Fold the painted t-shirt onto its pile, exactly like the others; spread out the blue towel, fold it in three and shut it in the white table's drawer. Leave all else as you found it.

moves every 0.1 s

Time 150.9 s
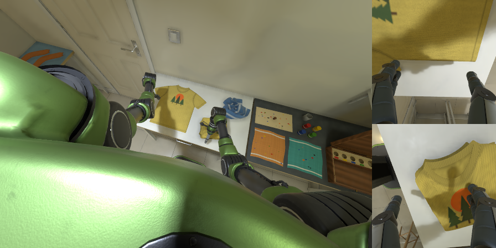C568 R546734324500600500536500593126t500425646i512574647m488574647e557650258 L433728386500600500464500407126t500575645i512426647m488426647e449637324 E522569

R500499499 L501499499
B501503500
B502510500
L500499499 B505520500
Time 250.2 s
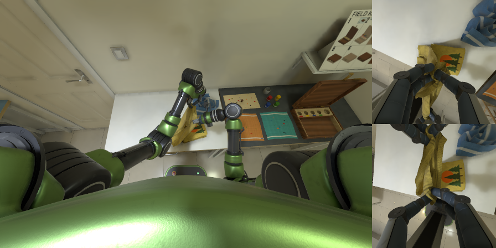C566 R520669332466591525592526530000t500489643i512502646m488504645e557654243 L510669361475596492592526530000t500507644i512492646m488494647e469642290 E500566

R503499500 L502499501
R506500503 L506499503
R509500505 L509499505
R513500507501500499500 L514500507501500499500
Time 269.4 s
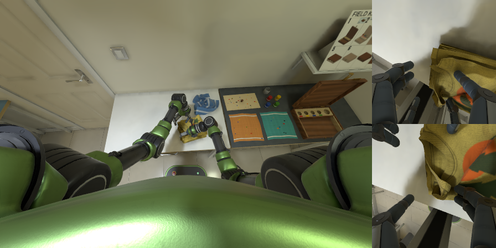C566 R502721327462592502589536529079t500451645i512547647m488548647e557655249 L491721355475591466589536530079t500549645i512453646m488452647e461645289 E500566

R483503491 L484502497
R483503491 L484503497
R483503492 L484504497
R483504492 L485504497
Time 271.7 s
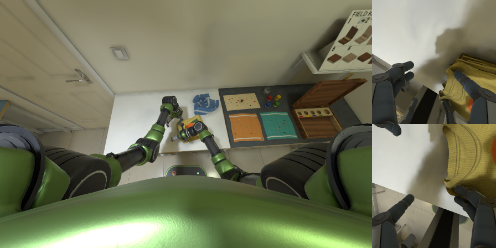C566 R487724321462592502589536529080t500451645i512548646m488548647e557655249 L477724352475591466589536530079t500549645i512453646m488452647e455648284 E500566

R500493499i500499501 L500493499
R500489498 L500489499
R500485498 L500485499
R500483498 L500482499t500500499
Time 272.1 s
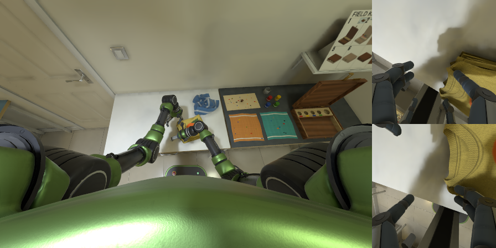C566 R487722321462592502589536529079t500451645i512548647m488548647e558655248 L477721352475591467589536530078t500548646i512453646m488452647e455648283 E500566

R500482499501500498500 L501481499501500499500t500501499
R502482500501500497500 L503481500502501498500
R507482502502500495500 L508482501503501496500
R514482504503500493500 L514483503504501494500
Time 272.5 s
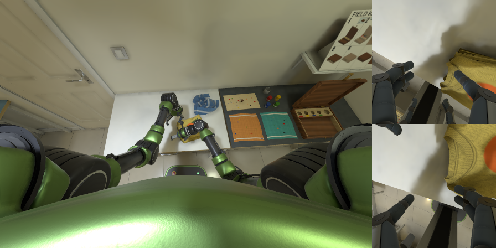C566 R488715321465594504590533530079t500451645i512547647m488548647e558655247 L478715353477592469590533530079t500549645i512453646m488452647e455649282 E500566

R523483507504500492500 L523484505505501492500
R531484509504500491500 L532484508506501492500
R540485512504501491500 L541485510507501492500
R547486515504501491500 L548486513507500492500
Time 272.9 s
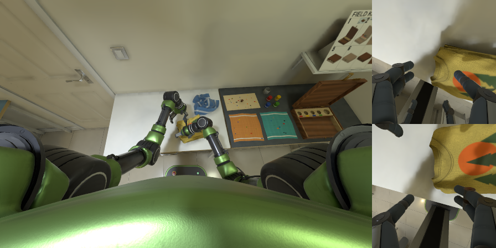C566 R498711325474596508592523531079t500451645i512547647m488548647e559654245 L488710356484596475592523530079t500549645i512453646m488452647e456649281 E500566

R554488517504501491500 L555488514506500492500
R557489518504500491500 L558489516506501492500
R555491517504500492500 L556490515506501492500
R549492515503500493500 L550492513505501493500
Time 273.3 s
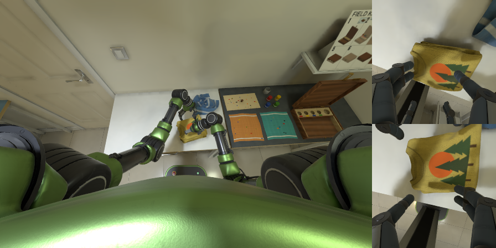C566 R516707331482598512594514531079t500451645i512547647m488548647e558654244 L506707361492598481594514531079t500549645i512453646m488452647e460646285 E500566

R538494512502500494500 L539494510504500495500
R527496508 L527496507
R515498504501500497500 L515498503501500498500
hold
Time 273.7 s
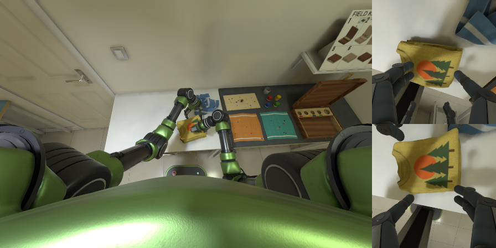C566 R524706334486598514595509531079t500451645i512547647m488548647e557654245 L515706363495599484595510531079t500549645i512453646m488452647e464644288 E500566

hold
hold
hold
R499502499 L499502499
R498505500 L499505498501500499500
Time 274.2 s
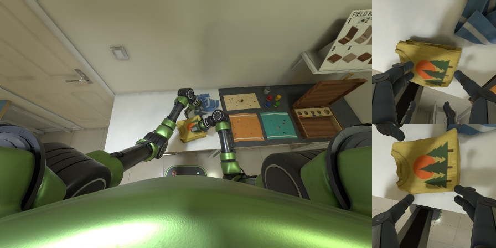C566 R525707334487598514595509531079t500451645i512547647m488548647e557654245 L515707363496599484595509531079t500549645i512453646m488452647e464644289 E500566

R497510501501500498500 L499510498501500498500
R496516501502500497500 L498516497501500497500
R494522502503500496500 L498522497501500496500
R494526502503500496500 L497526496501500495500
